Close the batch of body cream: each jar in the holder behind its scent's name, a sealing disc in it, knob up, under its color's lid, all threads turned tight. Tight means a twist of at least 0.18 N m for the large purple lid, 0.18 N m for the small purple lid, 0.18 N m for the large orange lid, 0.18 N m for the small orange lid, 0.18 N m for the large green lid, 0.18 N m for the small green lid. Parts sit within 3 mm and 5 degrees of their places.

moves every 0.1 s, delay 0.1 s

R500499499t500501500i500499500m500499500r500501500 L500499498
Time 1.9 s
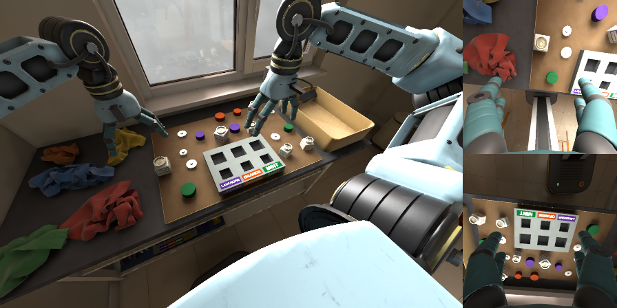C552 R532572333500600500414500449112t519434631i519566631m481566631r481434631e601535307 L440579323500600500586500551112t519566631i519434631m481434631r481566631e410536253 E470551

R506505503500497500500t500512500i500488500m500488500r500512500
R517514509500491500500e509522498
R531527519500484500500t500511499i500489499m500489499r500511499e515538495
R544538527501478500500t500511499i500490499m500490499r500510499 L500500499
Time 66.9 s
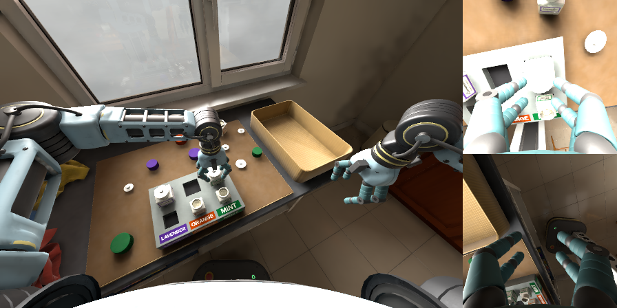C552 R584600296500600500510500400053t519465631i519534631m481534631r481466631e632555237 L489621320500600500597500525039t519527631i519473631m481473631r481526631e418551295 E500551

L491472499t500497499i500505499m500504499r500495499
L471466497t500499500i500501500m500501500r500499500
L449470495r500501500
L430481493r500502500
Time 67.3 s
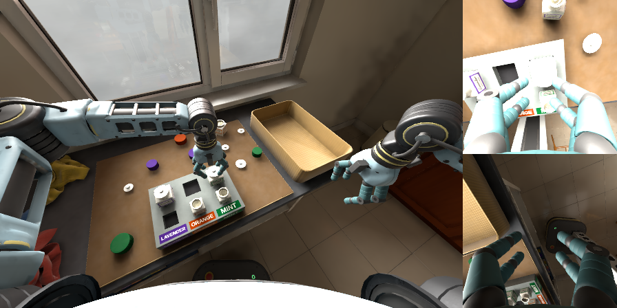C552 R584600296500600500510500400053t519465631i519534631m481534631r481466631e631555237 L485613320500600500597500525035t519526631i519475631m481475631r481524631e416548294 E500551

L421492492
L417501492500500500500
L416507492
L416512492e453509443
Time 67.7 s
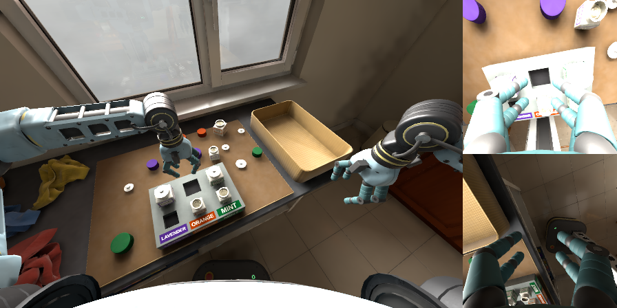C552 R585600296500600500510500400053t519465631i519534631m481534631r481466631e632555237 L462610319501600501597499525036t519526631i519474631m481474631r481526631e398547282 E500551

L417516491
L418521491
L419525491
L420530492
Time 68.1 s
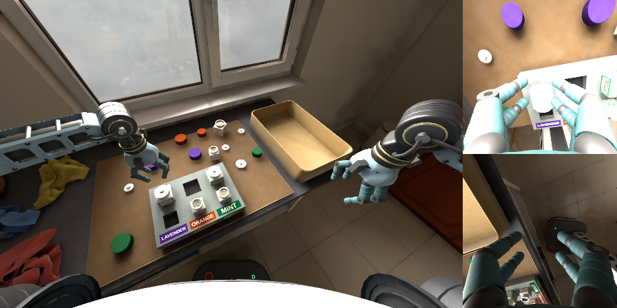C552 R585600296500600500510500400053t519465631i519534631m481534631r481466631e632555237 L437615317501600501597499525036t519526631i519474631m481474631r481526631e385551264 E500551

L423534492
L430538493
L439540493
L452539494
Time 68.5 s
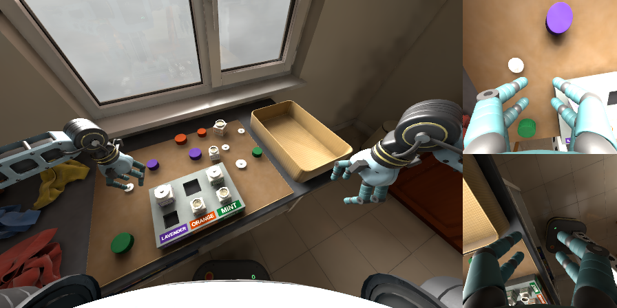C552 R585600297500600500510500400053t519465631i519534631m481534631r481466631e632555237 L415626315501600500597499525036t519526631i519474631m481474631r481526631e379555250 E500551

L465534495
L479523497
L489513498
hold
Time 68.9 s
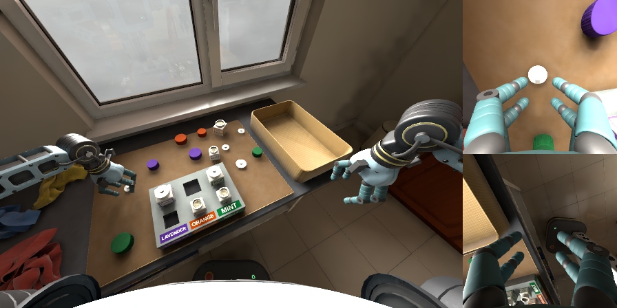C552 R585600297500600500510500400053t519465631i519534631m481534631r481466631e632555237 L404635314501600500597499525036t519526631i519474631m481474631r481526631e378557245 E500551

hold
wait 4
L501499500
L502499500
hold
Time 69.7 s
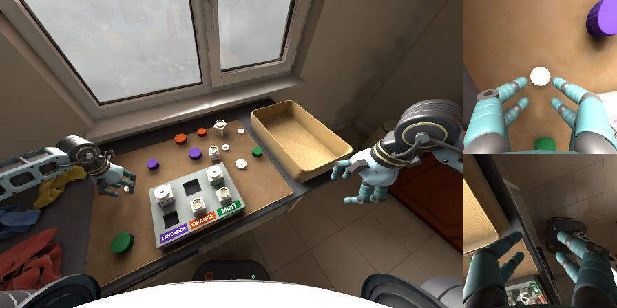C552 R585600297500600500510500400053t519465631i519534631m481534631r481466631e632555237 L403636313500600500597500525036t519526631i519474631m481474631r481526631e378557245 E500551

hold
hold
hold
L500505499t500495500i500505500m500505500r500495500
L500510498
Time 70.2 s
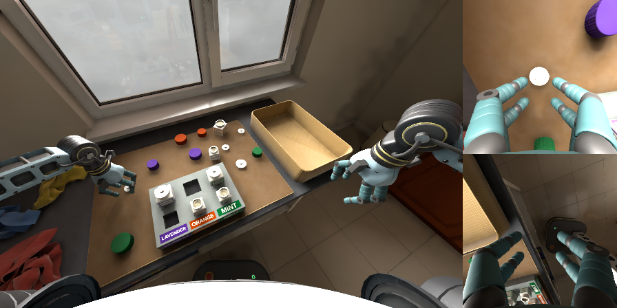C552 R585600297500600500510500400053t519465631i519534631m481534631r481466631e632555237 L404636314500600500597500525036t519526631i519474631m481474631r481526631e378557246 E500551

L500513498t500495500i500505500
L500513499t500495500i500505500m500505500r500495500
Lt500496500i500505500r500495500
Lt500495500i500505500m500504500
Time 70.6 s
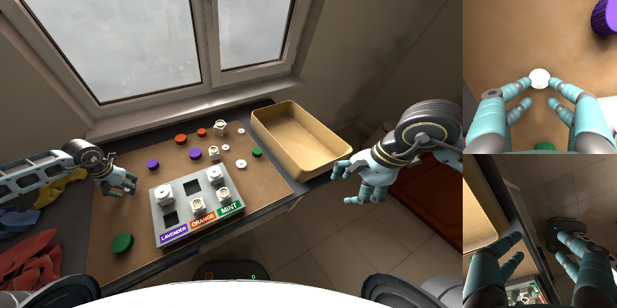C552 R585600297500600500510500400053t519465631i519534631m481534631r481466631e632555237 L404640313500600500597500525024t519520631i519480631m481479631r481521631e378557246 E500551

L500502499t500495500i500505500m500504500r500495500
Lt500495500m500504500r500495500
Lt500495500i500506500m500504500
Lt500501500i500501500m500504500r500495500
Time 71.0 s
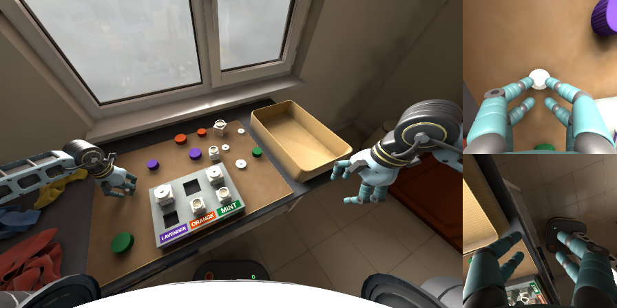C552 R585600297500600500510500400053t519465631i519534631m481534631r481466631e632555238 L403640314500600501597500525016t519516631i519483631m481484631r481515631e378558247 E500551

Lm500504500r500495500
L499503499499500500500m500504500
Lm500504500r500495500
L500503499m500504500r500495500
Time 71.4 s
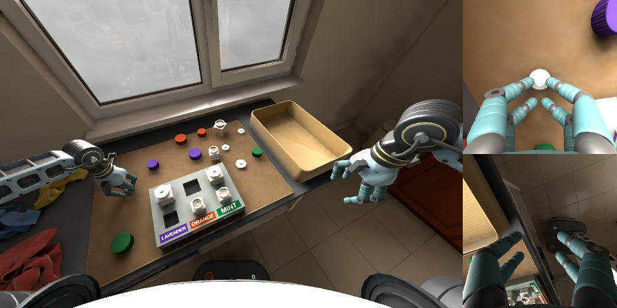C552 R585600297500600500510500400053t519465631i519534631m481534631r481466631e632555238 L403640314500600501597500525017t519516631i519484631m481489631r481510631e378558247 E500551

Lm500504500r500495500
Lm500504500
Lt500499499i500502499m500501499r500498499
Lt500496499i500507498m500506497r500494497
L501501498t500494498i500510497m500509495r500490495
L509489497m500509496
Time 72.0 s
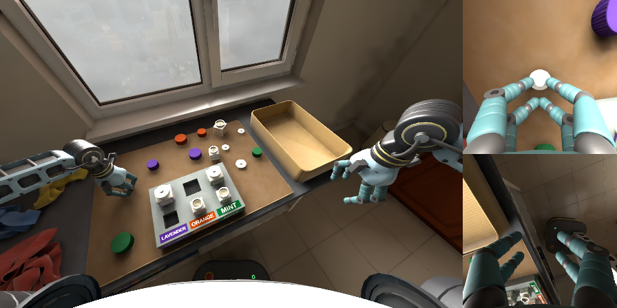C552 R585600297500600500510500400053t519465631i519534631m481534631r481466631e632555238 L403640314500600500597500525017t519516631i519483631m481492631r481505631e378558247 E500551

L519475496r500492496
L535457495
L548445493
L561443491
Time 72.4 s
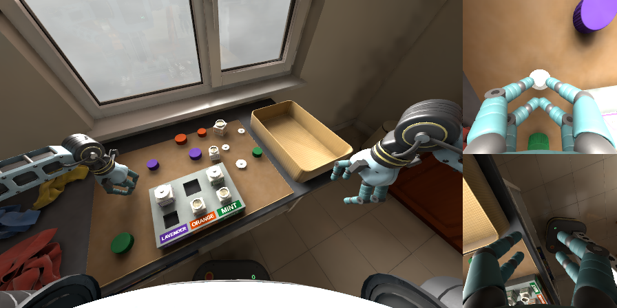C552 R585600297500600500510500400053t519465631i519534631m481534631r481466631e632555237 L410633313500600500597500525016t519516631i519484631m481493630r481505630e378557246 E500551

Re500501500 L569446490e507487526
L576454489e511485537
L580462488e518481547
L584471487e523482554
